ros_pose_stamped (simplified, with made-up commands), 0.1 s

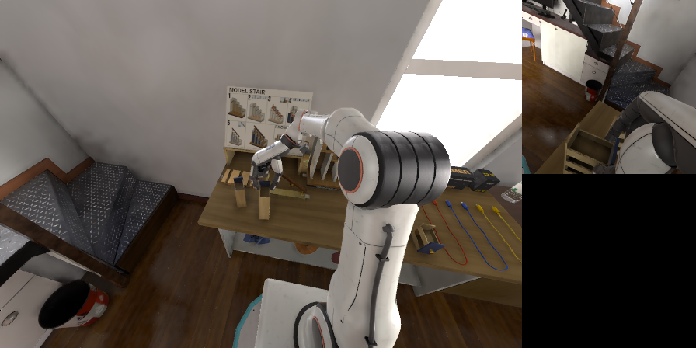R 487 240 168, -29 -3 -96, -13 99 1, 20, tips 21 37 176, 22 95 178, 9 62 96, -14 57 86, -30 57 77. Base. Camera 22 172 718, 69 12 -71, 18 -98 0
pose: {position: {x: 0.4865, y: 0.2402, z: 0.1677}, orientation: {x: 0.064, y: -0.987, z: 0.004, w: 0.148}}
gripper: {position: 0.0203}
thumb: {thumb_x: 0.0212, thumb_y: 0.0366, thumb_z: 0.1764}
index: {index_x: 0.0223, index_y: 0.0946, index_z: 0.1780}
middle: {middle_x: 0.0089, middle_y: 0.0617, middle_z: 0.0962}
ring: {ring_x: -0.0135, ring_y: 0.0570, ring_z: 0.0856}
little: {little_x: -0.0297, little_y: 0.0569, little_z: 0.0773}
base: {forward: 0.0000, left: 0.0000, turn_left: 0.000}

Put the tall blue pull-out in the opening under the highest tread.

pose: {position: {x: 0.4865, y: 0.2219, z: 0.1927}, orientation: {x: -0.040, y: -0.989, z: -0.007, w: 0.144}}
gripper: {position: 0.0055}
thumb: {thumb_x: 0.0234, thumb_y: 0.0590, thumb_z: 0.1706}
index: {index_x: 0.0251, index_y: 0.0724, index_z: 0.1719}
middle: {middle_x: 0.0089, middle_y: 0.0617, middle_z: 0.0922}
ring: {ring_x: -0.0145, ring_y: 0.0580, ring_z: 0.0816}
little: {little_x: -0.0296, little_y: 0.0577, little_z: 0.0750}
base: {forward: 0.0001, left: 0.0001, turn_left: 0.000}
